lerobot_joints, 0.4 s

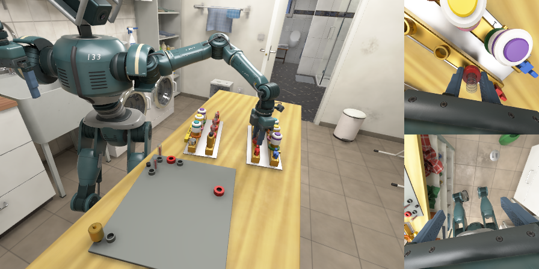R joints 122 27 -88 107 -58 97 -98, 347 -62 1152, 0 0 -100, 0 -100 0, 110. L joints 56 122 -86 87 -70 67 67, 135 692 925, 0 0 -100, 96 28 0, 32. Torso joints 386. Base. Camera 871 473 1383, -85 -1 -52, -5 100 6
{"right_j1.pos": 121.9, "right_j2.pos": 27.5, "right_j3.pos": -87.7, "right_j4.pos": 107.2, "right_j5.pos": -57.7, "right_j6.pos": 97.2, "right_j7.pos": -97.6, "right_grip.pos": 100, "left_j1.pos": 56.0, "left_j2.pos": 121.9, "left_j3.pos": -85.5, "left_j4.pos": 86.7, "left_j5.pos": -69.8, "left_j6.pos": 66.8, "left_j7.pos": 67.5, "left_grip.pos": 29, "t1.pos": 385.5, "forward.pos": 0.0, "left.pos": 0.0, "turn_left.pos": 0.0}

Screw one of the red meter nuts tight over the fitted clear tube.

{"right_j1.pos": 121.8, "right_j2.pos": 27.6, "right_j3.pos": -87.7, "right_j4.pos": 107.2, "right_j5.pos": -57.8, "right_j6.pos": 97.2, "right_j7.pos": -97.6, "right_grip.pos": 100, "left_j1.pos": 61.1, "left_j2.pos": 121.8, "left_j3.pos": -86.9, "left_j4.pos": 87.0, "left_j5.pos": -73.1, "left_j6.pos": 69.5, "left_j7.pos": 19.2, "left_grip.pos": 0, "t1.pos": 385.3, "forward.pos": 0.0, "left.pos": -0.2, "turn_left.pos": 0.0}
